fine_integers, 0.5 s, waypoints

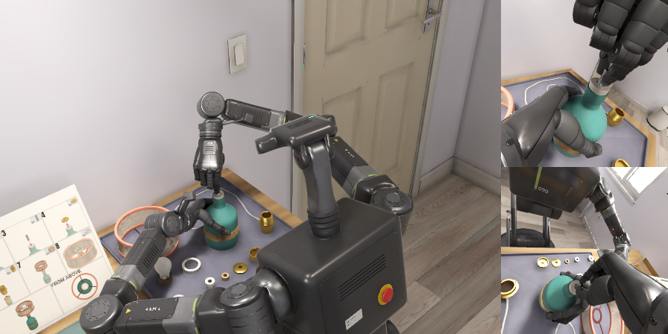R 499 -19 951, 0 1 -100, -73 69 1, 1, tips 15 34 125, 16 56 126, 6 44 74, -10 40 66, -21 39 60. L 494 -31 835, -41 -71 -57, -86 50 -1, 96, tips 16 9 122, 21 -105 124, 4 -99 126, -12 -100 122, -28 -99 105. Base. Camera -534 694 1910, 63 -51 -58, -65 -76 -3
49857,-1899,95148,-12443,28832,182,142,1527,3357,12499,1597,5646,12601,649,4352,7438,-977,4022,6591,-2138,3926,5954,49412,-3084,83468,11109,-19481,5968,9600,1564,934,12244,2107,-10512,12352,411,-9883,12564,-1226,-9960,12174,-2757,-9921,10506,0,0,0

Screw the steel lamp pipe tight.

49923,-2038,95093,-5056,30988,35,0,1622,4690,12187,1718,4805,12258,652,4367,6970,-975,4023,6172,-2031,4028,5532,49409,-3104,83430,11133,-19476,5920,8138,1487,722,12281,2002,-10189,12447,412,-9288,12537,-1194,-9676,12212,-2744,-9928,10524,2,3,2
